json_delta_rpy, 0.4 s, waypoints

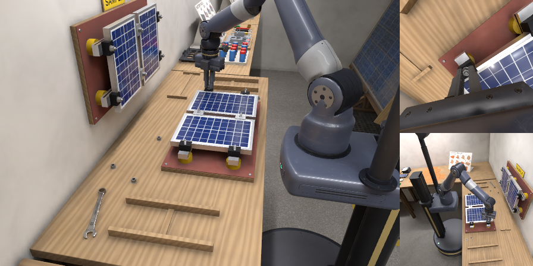R 472 -329 95, 1 0 -100, -94 33 -1, 12. Base. Camera 259 873 604, 17 -84 -52, -98 -21 1

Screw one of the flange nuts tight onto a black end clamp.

{"arm": {"position": {"x": 0.0, "y": 0.0, "z": 0.6}, "rotation": {"roll": 0.6, "pitch": 0.4, "yaw": -53.4}, "grip": 0.00}, "base": {"forward": 0.9, "left": 0.1, "turn_left": 0.0}}
